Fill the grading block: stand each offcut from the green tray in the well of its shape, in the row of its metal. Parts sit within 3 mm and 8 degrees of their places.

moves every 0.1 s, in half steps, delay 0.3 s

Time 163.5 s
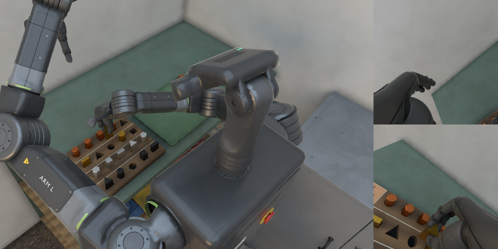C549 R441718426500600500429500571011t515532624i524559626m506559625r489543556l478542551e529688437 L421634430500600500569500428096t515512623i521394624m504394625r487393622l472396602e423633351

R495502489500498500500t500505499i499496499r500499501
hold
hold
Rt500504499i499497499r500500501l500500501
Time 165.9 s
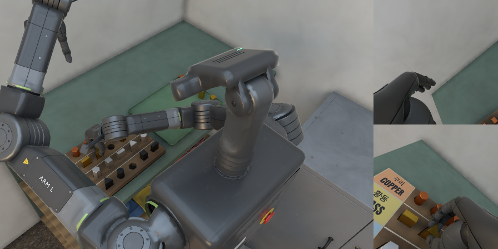C549 R436734419500600500425500566012t515532624i524559626m506559625r490541561l478540555e529695431 L421634430500600500569500428096t515512623i521394624m504394625r487393622l472396602e423633351

R501496497t500497500i500502500m500503500
R501494497t500494500i500507499m500507500r500500501l501500501
R502494499t500490500i499513499m500514499r500500502l501500502
R502492499t500492500i499511500m500512500l500500502
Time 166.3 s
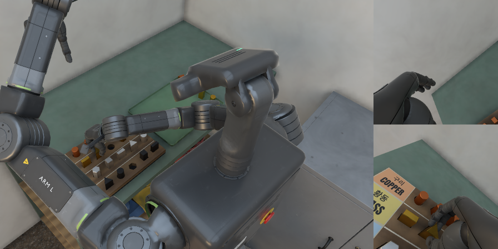C549 R436734419500600500425500566017t515529624i524562626m506561625r490541561l478540555e529695431 L421634430500600500569500428096t515512623i521394624m504394625r487393622l472396602e423633351

R502480499m500506500r500500502l500500502e495488509
R505464502500502500500r500500502l500500502
R519456518500512500500r500500502
R536456536500522500500r500500502l500500501
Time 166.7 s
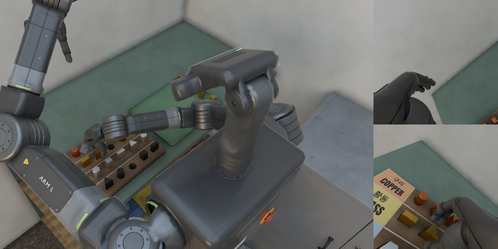C549 R436733419500600500425500566039t515520624i524574625m506574625r490541562l478540557e529694431 L421634430500600500569500428096t515512623i521394624m504394625r487393622l472396602e423633351

R554470557500528500500l500500501
R568486572500532500500r500499501
R573498579500530500500r500499501e560498530
R571498580500526500500e562494531
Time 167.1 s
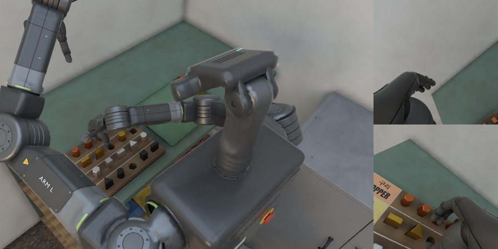C549 R443724426500600500435500576040t515519624i523574626m506574625r490541565l478539559e532692436 L421634430500600500569500428096t515512623i521394624m504394625r487393622l472396602e423633351

R573498579500524500500e563492528
R572498577499522498500
R571498575500520500500
R572498577502518499500
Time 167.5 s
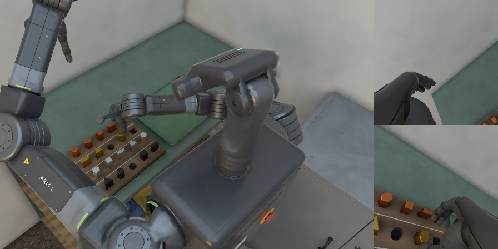C549 R458724443499600500452500588040t515519624i523574626m506574625r490540566l478540559e545691442 L421634430500600500569500428096t515512623i521394624m504394625r487393622l472396602e423633351

R572498577502516499500
R570496578500514500500e567480518
R570498576500512500500e567476516
R572498577500510500500
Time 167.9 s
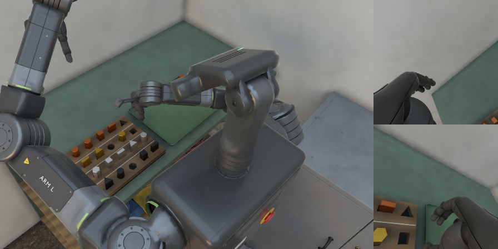C549 R473724460500600500464500593040t515519624i523574626m506574625r490540566l478540559e560689446 L421634430500600500569500428096t515512623i521394624m504394625r487393622l472396602e423633351

R572498577500510500500
R570498576502510499500
R570498576502508499500
R571496575500508500500
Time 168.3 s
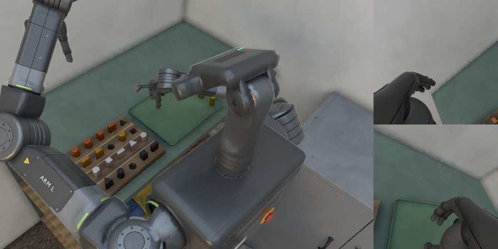C549 R488724477499600500472500596040t515519624i523574626m506574625r490540566l478540559e574685449 L421634430500600500569500428096t515512623i521394624m504394625r487393622l472396602e423633351

R571496575500508500500e547470503
R572498577502506499500
R570500578502504499500
R568506572500504500500
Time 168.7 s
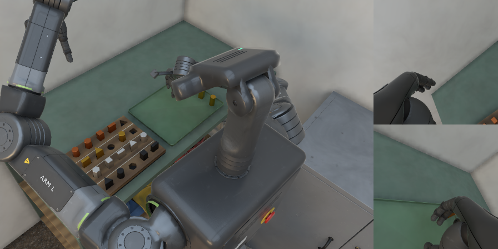C549 R501724492500600500477500597040t515519624i523574626m506574625r490540566l478540559e583681449 L421634430500600500569500428096t515512623i521394624m504394625r487393622l472396602e423633351

R558512559500504500500
R546516547500504500500
R528516529502504499500
R516514515
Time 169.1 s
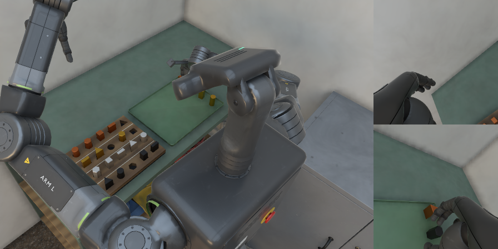C549 R515725509500600500480500598040t515519624i523574626m506574625r490540566l478540559e591676449 L421634430500600500569500428096t515512623i521394624m504394625r487393622l472396602e423633351

R506508504
hold
hold
hold
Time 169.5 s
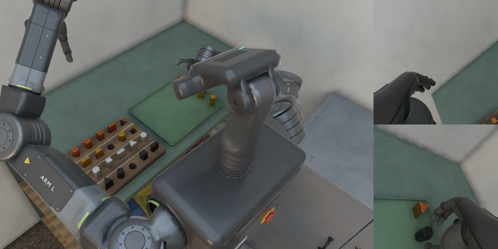C549 R521729515500600500482500598040t515519624i523574626m506574625r490540566l478540559e593676449 L421634430500600500569500428096t515512623i521394624m504394625r487393622l472396602e422633351

hold
R498496496
R496496495
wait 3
R501512497t500505500i500494500m501496500
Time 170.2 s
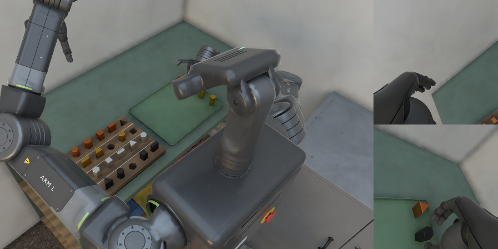C549 R520729515500600500482500598040t515519624i523574626m506574625r490540566l478540559e593676449 L421634430500600500569500428096t515512623i521394624m504394625r487393622l472396602e422633351

R501528497t500510500i500489500m501490500
R500530496t500511500i500489500m500489500
R500520496t501505499i500497499m500498499r500500499
R500508496t501512497i499495498m499496498r500500497l501500498
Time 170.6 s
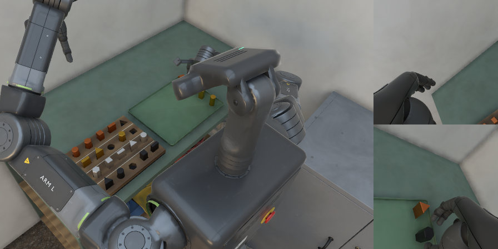C549 R520731515500600500482500598035t515522624i523571626m506572625r490540566l478540559e592677448 L421634430500600500569500428096t515512623i521394624m504394625r487393622l472396602e422633351

Rt502519494i499491497m500493497
Rt502517494r500500497l501500497
Rt502517495i499488497m500492498r500500497
R499498498i498487496m499491497r500500497l501500498
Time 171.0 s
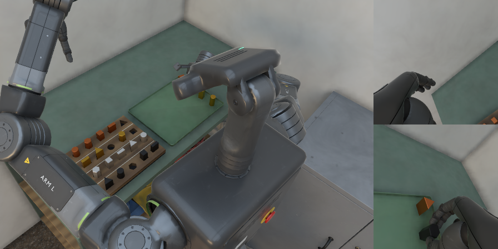C549 R520735515500600500482500598019t515531623i523565625m506565624r490540564l479540558e592679448 L421634430500600500569500428096t515512623i521394624m504394625r487393622l472396602e422633351

Rt502517494r500500497l500500498
R499494498t502519493r500500497l500500498
R499488498
R499472498r500501498l500501498
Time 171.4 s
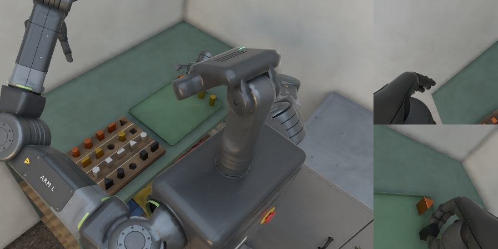C549 R520735515500600500482500598016t515532623i524563625m506562624r490540561l479540555e592679448 L421634430500600500569500428096t515512623i521394624m504394625r487393622l472396602e422633351

R498454496501498502500
R496434491501488502500e515470509
R489422481500478500500t503518494m501493497r499501499l500501498
R468430453500468500500
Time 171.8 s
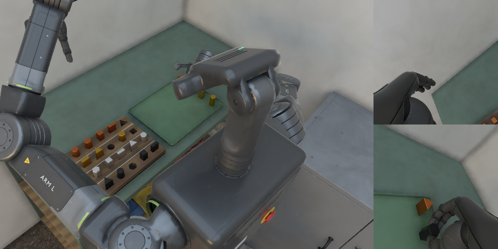C549 R520733515500600500482500598016t514532623i524564625m505562624r490540558l479540553e592678448 L421634430500600500569500428096t515512623i521394624m504394625r487393622l472396602e422633351

R445454426500462500500
R434478412500460500500t503517494m500494497r500501499
R431490406500460500500
R435498404499460498500t502516495i498489497m500494498r500502499
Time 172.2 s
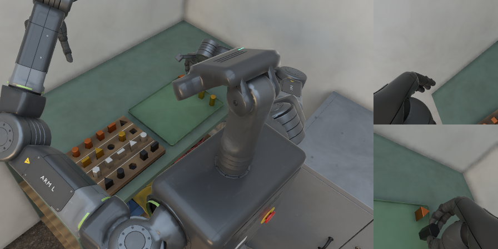C549 R517720510500600500468500595016t514532623i524563625m506562624r490541557l478541551e595672449 L421634430500600500569500428096t515512623i521394624m504394625r487393622l472396602e422633351

R436498402500460500500
R438496401498460501500e477510504
R440496402498460501500e476508504
R441496399500458500500t502515495m500495498
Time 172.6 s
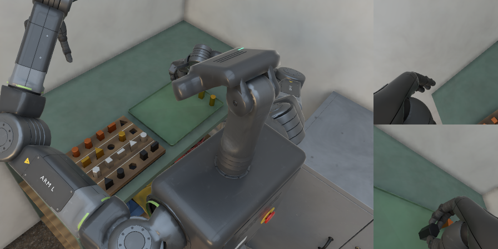C549 R502717489500600501439500579016t515532623i524564625m506563624r490543556l478541551e593675449 L421634430500600500569500428096t515512623i521394624m504394625r487393622l472396602e423633351

R446496399500460500500t502514495i498490496
R448496396498460501500t502513496m500496498
R449496393498460501500i498490497
R454496394500460500500t503516495i497489497m500495498
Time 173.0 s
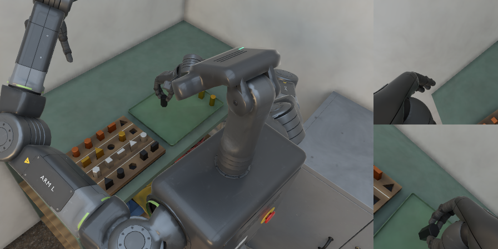C549 R491717471500600500421500561016t514532624i524563625m506563624r490543556l478541551e589676450 L421634430500600500569500428096t515512623i521394624m504394625r487393622l472396602e423633351

R458496392500460500500t503518494i497488496m500494498
R459498391500460500500
R462496392500460500500e450514501
R463498389498462501500t503517494e445514499
